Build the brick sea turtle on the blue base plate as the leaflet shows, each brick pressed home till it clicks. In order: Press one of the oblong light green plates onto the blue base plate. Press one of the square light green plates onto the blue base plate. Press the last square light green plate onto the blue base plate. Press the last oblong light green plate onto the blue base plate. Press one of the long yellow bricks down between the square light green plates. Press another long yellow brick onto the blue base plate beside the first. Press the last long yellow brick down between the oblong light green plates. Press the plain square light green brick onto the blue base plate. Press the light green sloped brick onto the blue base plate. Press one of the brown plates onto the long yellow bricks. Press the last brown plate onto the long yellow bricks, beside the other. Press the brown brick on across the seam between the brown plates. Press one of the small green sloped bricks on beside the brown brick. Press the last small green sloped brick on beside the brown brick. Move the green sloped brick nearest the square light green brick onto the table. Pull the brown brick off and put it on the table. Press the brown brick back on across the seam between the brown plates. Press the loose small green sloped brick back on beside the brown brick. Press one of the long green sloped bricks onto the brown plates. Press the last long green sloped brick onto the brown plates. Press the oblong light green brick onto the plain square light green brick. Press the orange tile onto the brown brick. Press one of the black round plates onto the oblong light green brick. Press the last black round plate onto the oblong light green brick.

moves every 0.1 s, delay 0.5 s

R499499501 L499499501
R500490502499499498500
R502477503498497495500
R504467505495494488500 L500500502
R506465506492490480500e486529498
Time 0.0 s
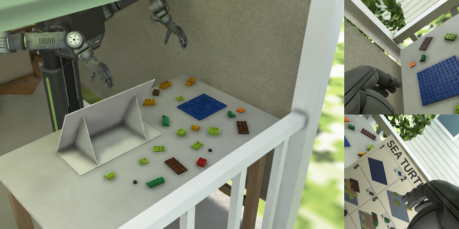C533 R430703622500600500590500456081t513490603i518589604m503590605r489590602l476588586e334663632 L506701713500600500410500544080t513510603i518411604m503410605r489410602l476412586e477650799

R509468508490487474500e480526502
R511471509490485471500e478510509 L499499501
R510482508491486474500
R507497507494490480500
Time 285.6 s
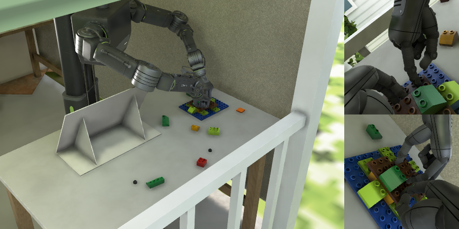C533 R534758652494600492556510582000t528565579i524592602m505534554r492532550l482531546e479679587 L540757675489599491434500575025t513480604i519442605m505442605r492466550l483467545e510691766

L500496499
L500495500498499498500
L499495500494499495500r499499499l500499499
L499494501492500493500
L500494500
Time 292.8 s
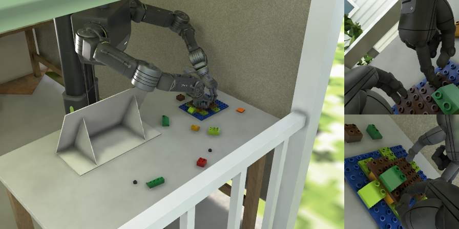C533 R534758651494600492556510582000t528565579i524592602m505534554r492532550l482531546e479679587 L546754676500600500434500575045t512490604i520432605m506432605r492466555l482467550e512690763

Lt500504495i500495496m500491494
Lr501491494l502488490
Lt500498502i500503503m500503503r500503503l503502502
L500504499t500492506i500509507m500509507l502504504
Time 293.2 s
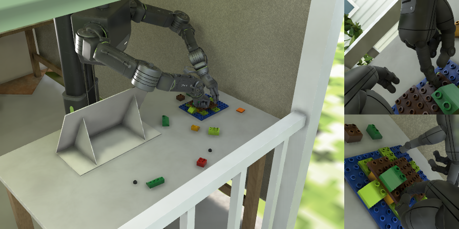C533 R534758651494600492556510582000t528565579i524592602m505534554r492532550l482531546e479679587 L546754676500600500434500575080t513524597i518397596m504402599r489433598l478452584e512690763

L500507499t500490508i500506505
Lt500497503i500507505r500505504
L499503500i500504503m500503503r500505504
Lt500501499
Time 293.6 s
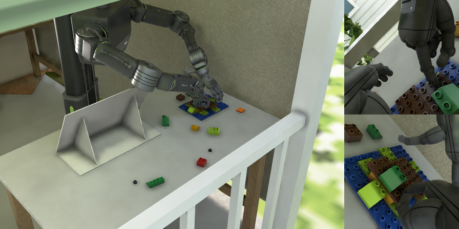C533 R534758651494600492556510582000t528565579i524592602m505534554r492532550l482531546e479679587 L546754676500600500434500575080t512531590i518390590m504390591r489390588l475399574e512690763

Lt500498501
Lt500497502i500501500m500501500
L501501499t500496502i500503501m500502500
L500506498t500498501i500500499m500501500
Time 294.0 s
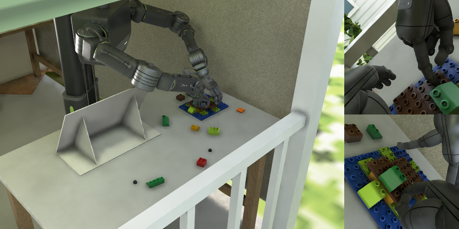C533 R534758651494600492556510582000t528565579i524592602m505534554r492532550l482531546e479679587 L546756676500600500434500575080t512523596i518398597m504398598r489397594l476403579e511691763

L499511497i500499500
L499513497m500499500e501504494
L499512497
L500509498
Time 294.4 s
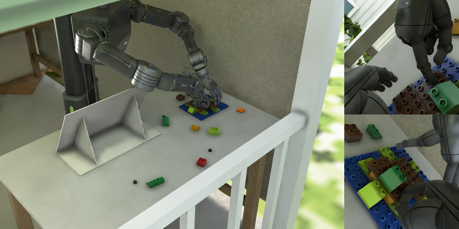C533 R534758651494600492556510582000t528565579i524592602m505534554r492532550l482531546e479679587 L546756676500600500434500575080t512521597i518402599m504401600r489400596l476403579e511691763

L500506499
L500503500
hold
hold
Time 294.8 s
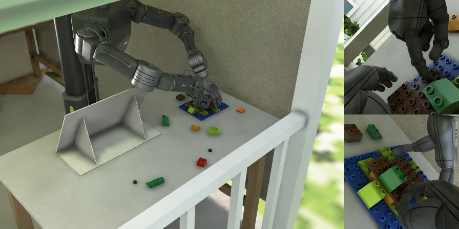C533 R534758651494600492556510582000t528565579i524592602m505534554r492532550l482531546e479679587 L546760675500600500434500575080t512520598i518400598m504400600r489400597l476403579e511693762

Lt500498501i500505503m500504502r500504502l500503502
Lt500496502i500507504m500506503r500507504l500505504
Li500507504
Lt500497502i500507504m500505503r500505503l500505504
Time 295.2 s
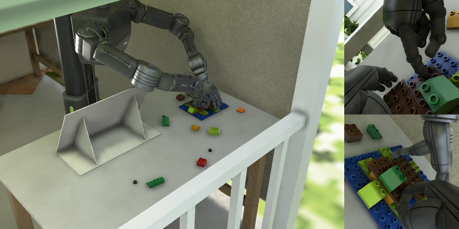C533 R534758651494600492556510582000t528565579i524592602m505534554r492532550l482531546e479679587 L546761675500600500434500575080t512520598i518401598m504400600r489400597l476403579e511693761

Li500506503m500504503r500505502l500505503
Li500502501m500504503r500506502l500505503
L500501499t500497501m500505501r500505501l500504503
Lt500495502m500506500r500499500l500501501
Lt500493502i500506502m500503500r500502501l500503502
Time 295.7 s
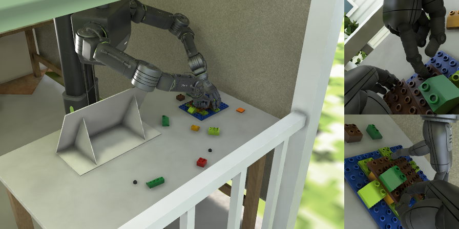C533 R534758651494600492556510582000t528565579i524592602m505534554r492532550l482531546e479679587 L546761675500600500434500575080t512517600i518407602m504406602r489406600l476407582e511693761

Lt501479504i500514504m500506501r500505501
Lt501464504i499522505m500512502r500505501
Ri497477505 Lt501460502i499524505m500514502r501507502
Li499525505m500514501l500501500
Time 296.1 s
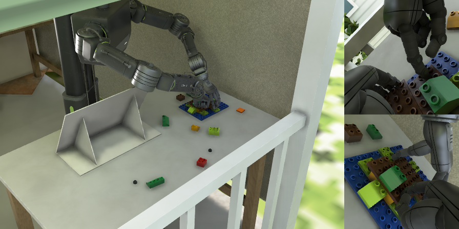C533 R534758651494600492556510582000t528565579i524592602m505534554r492532550l482531546e479679587 L546761675500600500434500575080t512516600i518408603m504409605r489410602l476413586e511693761

Lm500514501
hold
Ri497478504 Lr500506501
hold
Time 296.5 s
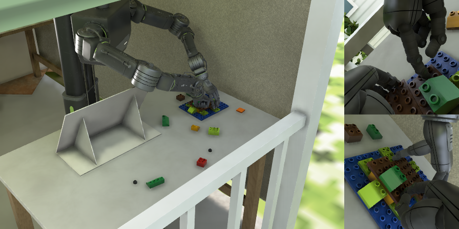C533 R534758651494600492556510582000t528565579i524592602m505534554r492532550l482531546e479679587 L546761675500600500434500575080t512513602i517410604m504410605r489410602l476416588e511693761

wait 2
L500502500498499498500
L500502500497499497500
L500502500496499497500
L500501500496500497500t500462502i500524505m500515501r500508502
Ri498477504 L500501500496500496500
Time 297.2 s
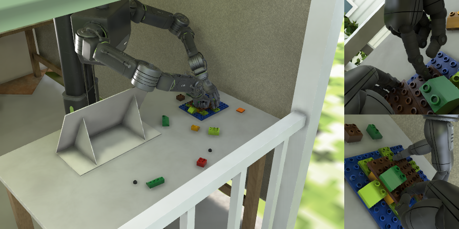C533 R534758651494600492556510582000t528565579i524592602m505534554r492532550l482531546e479679587 L546761675500600500434500575080t512512602i517410604m503410605r489410602l476416588e511693761

L500501500496500496500
L500503500496499496500t500466502i500519504r500504501
L500505498496500497500t501470502i500511502m500507501r501503500
L501503498497500497500
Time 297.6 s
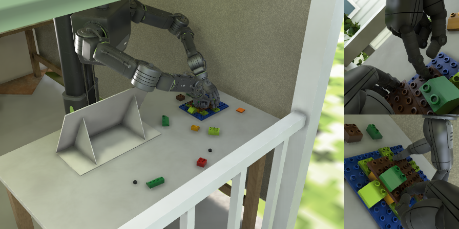C533 R534758651494600492556510582000t528565579i524593602m505534554r492532550l482531546e479679587 L545760675501600498434502575080t512512602i517410604m503410605r489410602l476416588e511693762

L501502498497500497500t501468502i500512502
L501501498497500497500i500513502m501509500r500504501
Ri498479503 L501502498497500498500t501466501i499513501m501512500r500504500l500500501
L501502498497500498500t502461501i499513499m501514499r500503500l501505503
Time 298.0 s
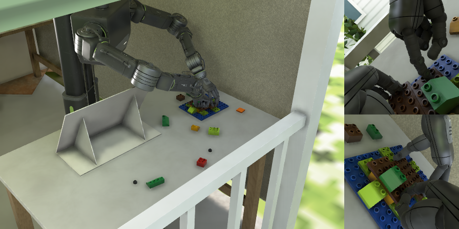C533 R534758652494600492556510582000t528565579i524592602m505534554r492532550l482531546e479679587 L545759676506600493434509574080t512510603i517417606m503413606r489414603l476416588e508695765

Ri500480503 Lt502460500i499514498r500502500
Ri500479503 Lt502458500r500503500
Lt502458499i499514498m501513499r500503500
Ri501479503 Lt504460495i499514497m501510499r500503500l500504501
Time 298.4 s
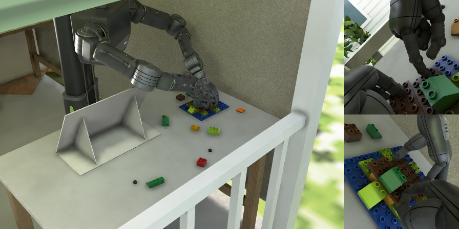C533 R534758651494600492556510582000t528565579i523591602m505534554r492532550l482531546e479679587 L545759676510599489434514574073t512506604i518426608m503415606r490417603l476416588e507697767

Li500511498r500503500
Ri502481504
Lr500503500
Ri502482504 Lr500503499
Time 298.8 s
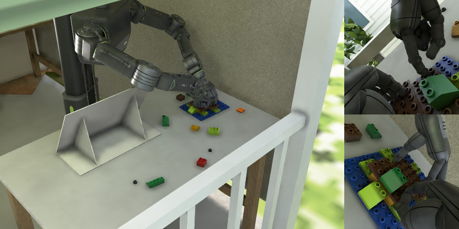C533 R534758651494600492556510582000t528565579i521590602m505534554r492532550l482531546e479679587 L545759676511599488435516574061t510501605i518430607m503423605r490420603l477421590e506697767

Ri503482503 L502502497t503466497i499505500m500509499r500501500
R495513497i503484503 L501500498t502483501i499494502m500501500r500495500l500496499
Ri504485503 L501498499500500500500t502499500i500486500m500497500r500492500
L501497498t502511498i500480499m500490499r500487499l500489495
Ri504486503 L501496498t502505499i500486498m500496500r500496499l500496498
Ri504486503 Lt502510498i500478496m500491499r500494500l500494497
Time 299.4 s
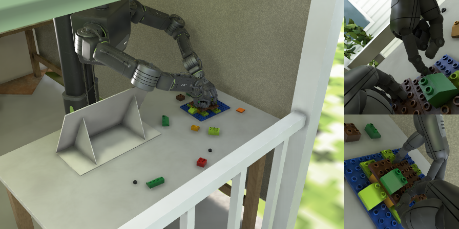C533 R534757651494600492557510582000t528565579i521588603m505534554r492532550l482531546e479678587 L545759676511599487435517574057t511499605i518435606m504422606r490426602l477425591e506697768

R495512498i504487503 Lt501510497i500485495m500491498r500492498l499492495
L500499500t500514494i500486494m500486495r500486495l500490494
Ri504487503 Lt500513493i500490493m500486493l500488491
Ri504488503 Lt499509494r500490494
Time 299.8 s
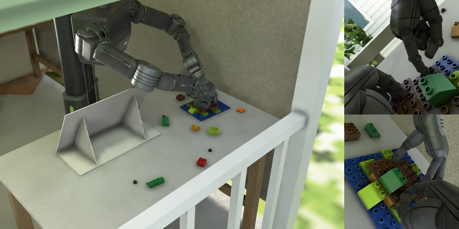C533 R534758651494600492557510582000t528565579i523589603m505534554r492532550l482531546e479678587 L545758676511599487435516574074t512505605i518420606m504416605r490415602l477416588e506697768

Lt498505497
R494512500i504489503 Lt500502498m500499499r500497498
L502500499503501503500
Ri504489503 L504499496508502507500
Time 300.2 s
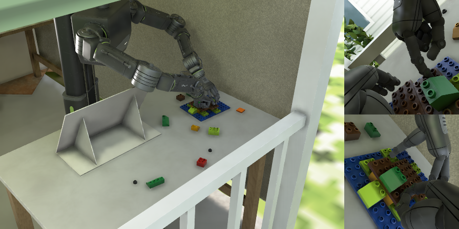C533 R534758650494600492557510582000t528565579i524590603m505534554r492532550l482531546e479678586 L545758676511599487435517574080t513518600i518404601m503403601r490403598l476406582e506697768

L507500493512504510500
L508502492514505512500
L507503494512504510500
Ri504490503 L504501497508502506500
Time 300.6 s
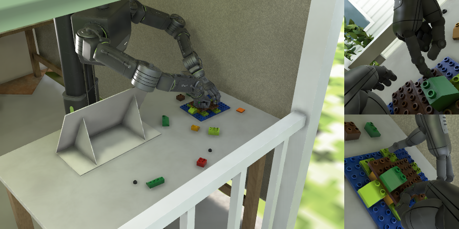C533 R534758650494599492557510581000t528565579i524591603m505534554r492532550l482531546e479678586 L545758676510599488435516574080t513522596i518399597m503398598r489398595l476402578e506696768

L501500499503501502500
R495511501
Ri505490502
hold
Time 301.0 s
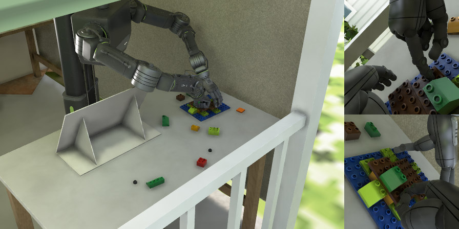C533 R534758650494599492557510581000t528565579i524591603m505534554r492532550l482531546e479678586 L547759674497600503438496578080t512522596i518399596m503398598r489398595l476402578e513690759

hold
hold
Ri504491502
L500500502
hold
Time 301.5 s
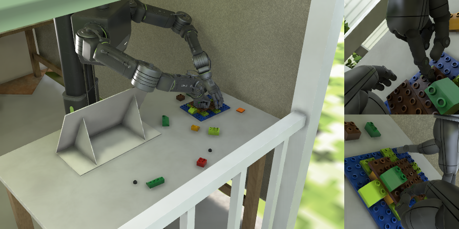C533 R534758650494599492557510581000t528565579i524591603m505534554r492532550l482531546e479678586 L547759673495600506438493578080t512522596i518399596m503398598r489398595l476402578e514690758

L500500502
Ri504491502
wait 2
R495512501
R495513501i504490503
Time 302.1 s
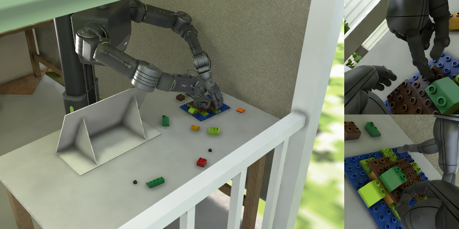C533 R534758650494599492557510581000t528565579i524591602m505534554r492532550l482531546e479678586 L547759674495600506438493578080t512522596i518399596m503398598r489398595l476402578e514690758

R495514501
hold
Ri504491503
R495515501
L500500501
Ri504492503
Ri504493503
Ri504493502
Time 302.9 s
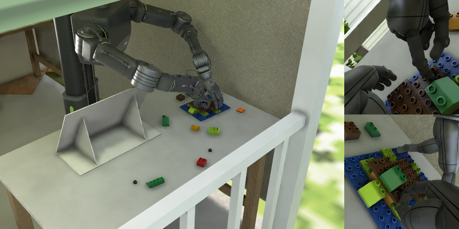C533 R534758650494600492557510582000t528565579i524591602m505534554r492532550l482531546e479678586 L547759674496600506438493578080t512522596i518399596m503398598r489398595l476402578e514689758

Ri504492502
Ri504491502
Ri504493502 L501503501
L501507502
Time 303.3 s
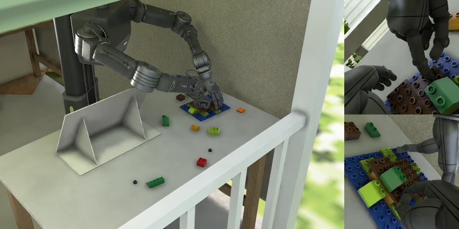C533 R534758650495600493557509582000t528565579i524591603m505534554r492532550l482531546e479679586 L547758674496600506438493578080t512522596i518399596m503398598r489398595l476402578e514690758

L501510502
L501509502e501501497
L501507501
hold
Ri504494501
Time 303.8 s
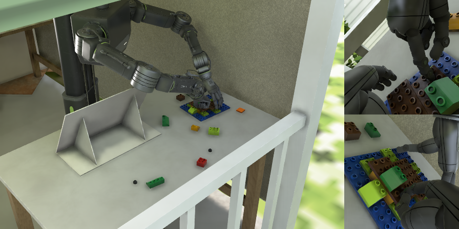C533 R534758650495600493557509582000t528565579i524591602m505534554r492532550l482531546e479679586 L547759674495600506438493578080t512522596i518399596m503398598r489398595l476402578e514690758

hold
Lt500496503i500504503m500505504r500506504l500505504
Ri504493502 Lt500489507i500510507m500511507r500511507l500510508
Ri504492502 Lt500489507i500511507m500512507r500512506l500510508
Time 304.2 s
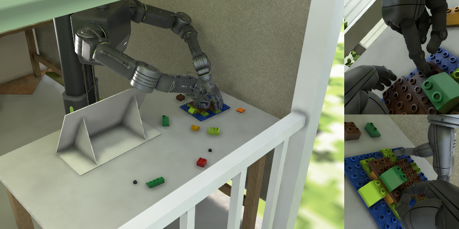C533 R534758650495600493557509582000t528565579i524592602m505534554r492532550l482531546e479679586 L547762674495600506438493578080t512522596i518399596m503398598r489398595l476402578e514690757

Lt500491504i500509505m500506503r500506503l500504503
Ri504492503 Li500504502m499502500r500506501l500504503
Ri504493503 Lt500488504i500506502m500503500r500499500
hold
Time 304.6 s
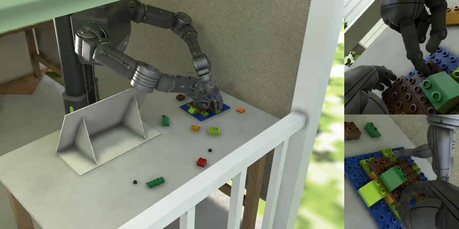C533 R534758650495600493557509582000t528565579i524592601m505534554r492532550l482531546e479679586 L547762674496600506438493578080t512522596i518399597m503399599r489399596l476403578e514690757

Li499507503m500504501r500503501
Lt501487504m500505501r500501500
hold
Lt501490503i500507502r500499500
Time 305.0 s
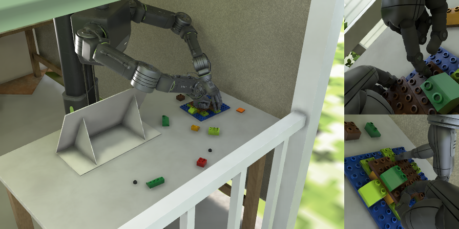C533 R534758650495600493557509582000t528565579i524592601m505534554r492532550l482531546e479679586 L548762674496600506438493579080t512515601i518406602m504406604r489409601l476411585e514690757

hold
L501502502499500499500
L500503502498500498500t500490503i500504502r500501500
Ri503493503 L500503502497500498500t500488504i500504502r500502501
Lt500487504i500506503
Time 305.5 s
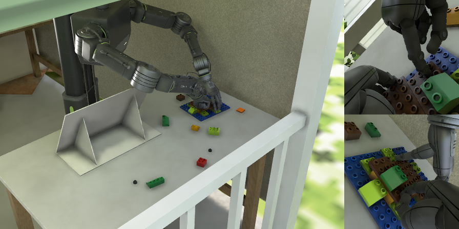C533 R534758650495600493557509582000t528565579i524592602m505534554r492532550l482531546e479679586 L547762674495600506438492578080t512514602i517406602m504406604r489408601l476414587e514690757

hold
Lt500489503i500506502m500504500
Ri503492502
Li500506502m499500500r500502500
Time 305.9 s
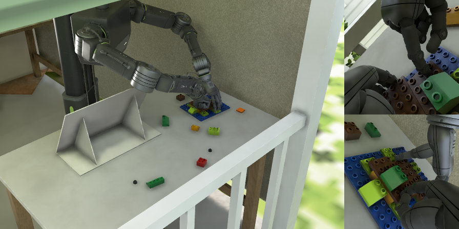C533 R534758650495600493557509582000t528565579i524592602m505534554r492532550l482531546e479679586 L547762674497600505438494579080t512514602i518406602m504406604r489408601l476414587e514691758

hold
Ri503494502
Ri503493502 Lt501489504m500499500r501500500
hold
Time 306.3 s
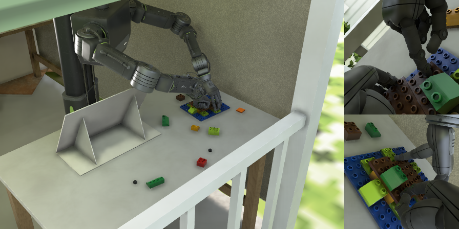C533 R534758650495600493557509582000t528565579i524593602m505534554r492532550l482531546e479679586 L547762674497600503438496579080t512514602i518406602m504409604r489408602l476414587e513691758

hold
Lm500501500r499500500
Lt500491503i500504502r499500500
L501502502t500497501i500501501m500501500
L501500501t500501500i500499500m500499500r501500500l500499500
